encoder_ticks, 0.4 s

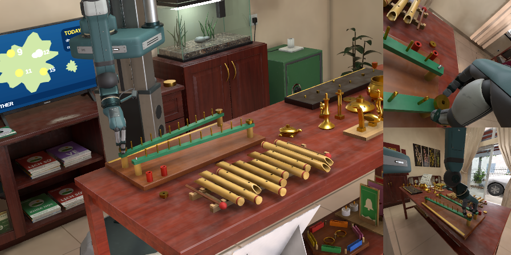R joints -30 57 124 -39 0, 438 239 874, 0 0 -100, 86 50 0, 17, tips 16 26 125, 15 70 126, 6 44 70. Torso joints 801. Base. Camera 1891 1069 1551, -87 -34 -36, -33 94 -10
1703,2698,3464,1607,2048,17,16,26,125,15,70,126,6,44,70,801,0,0,2048

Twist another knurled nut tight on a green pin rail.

1704,2698,3463,1608,2048,5,-2,35,124,32,62,125,6,44,69,801,0,0,2048
